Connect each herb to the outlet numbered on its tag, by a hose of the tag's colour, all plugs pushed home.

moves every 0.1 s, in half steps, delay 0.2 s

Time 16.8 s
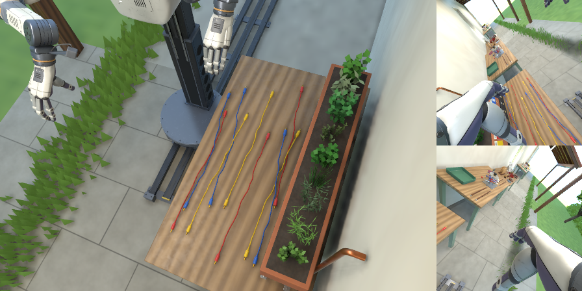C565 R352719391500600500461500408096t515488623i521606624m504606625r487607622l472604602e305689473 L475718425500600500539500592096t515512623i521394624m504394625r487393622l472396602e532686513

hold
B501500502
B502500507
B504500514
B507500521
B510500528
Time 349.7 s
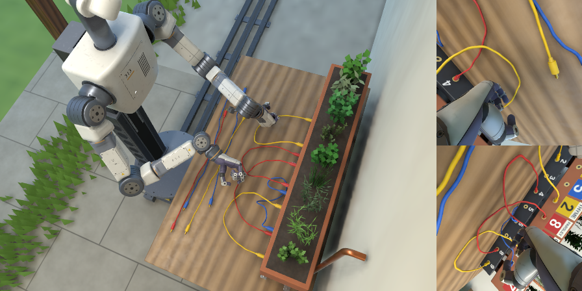C565 R479831353513536407591532525015t517526607i517568608m507543574r490540566l479539560e379814358 L523842445548548573478426563016t517475607i517432608m506457574r490460566l479461560e452811490

R445518456511526491500 L471500506481470488500e481512518
R447518458511526491500 L469500505479472487500e484510524
R447518458511526491500 L469500505478472483500e480510528
R445514456511524488500 L469500505479474481500e480508531
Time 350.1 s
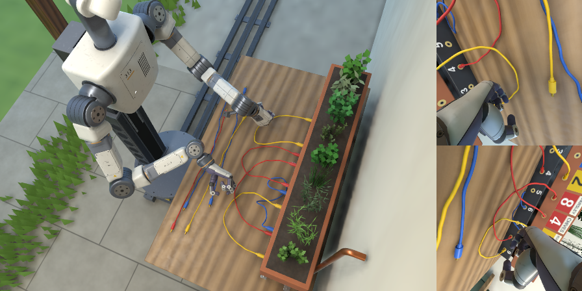C565 R466835343496545411597523508015t517525607i517568608m507543574r490540566l479539560e367815357 L515842446533558574456440567016t517475607i517432608m506457574r490460566l479461560e446815492

R442512456511524488500 L469500505482474478500e477510528
R444510458511526488500 L469500505482476476500
R444508458509526487500 L468500503482478476500
R444508455509524487500 L468500503483478474500
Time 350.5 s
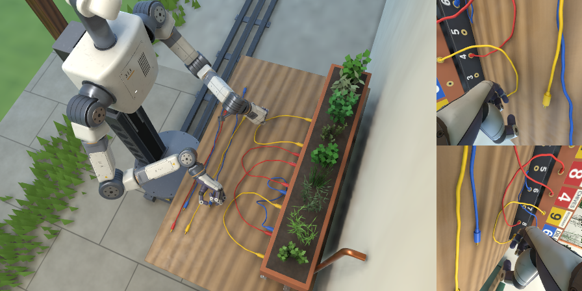C565 R455838335486552415598516494015t517525607i517568608m507543574r490540566l479539560e359814356 L509842446528564571439455565016t517475607i517432608m506457574r490460566l479461560e442816497

R444506455509524487500 L468500503484476473500
R444506455509524487500 L468500503486476471500
R444508458508524488500 L470500503488478471500
R445508459506524487500 L470500503490480472500
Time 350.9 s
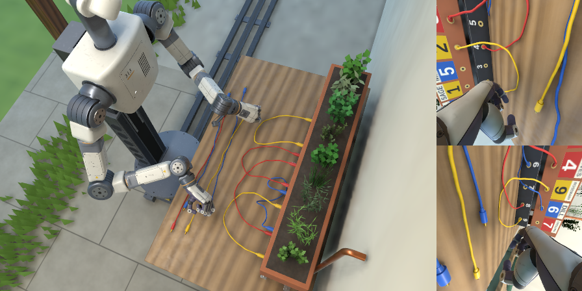C565 R443840327477559423597508477015t517525607i517568608m507543574r490540566l479539560e350813356 L502842447529568567422476558016t517475607i517432608m506457574r490460566l479461560e433820500

R457506467507520490500e469490496 L476500503493484478500
R470504476504514493500 L483502501495488485500
R487502488 L493502502
L497502500500498497500
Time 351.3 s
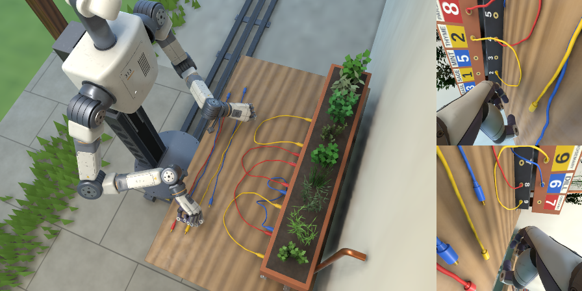C565 R432842319471566431592501462015t517525607i517568608m507543574r490540566l479539560e341811355 L496842448533567566412497547016t517475607i517432608m506457574r490460566l479461560e425821501

R500500500500500500500
L500500500
R500502500 L500502500
R499514501 L499516501500504500500
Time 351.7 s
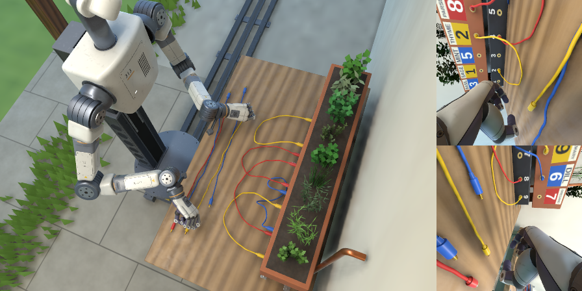C565 R430842317470567432591500459015t517525607i517568608m507543574r490540566l479539560e340810355 L495842448533567566410501545016t517475607i517432608m506457574r490460566l479461560e424822501

R500532503 L496532502500510500500e500498524
R497550503 L493548502500516500500e506494538
R496558504 L492558503500518500500e505494539
R497552503 L495554503
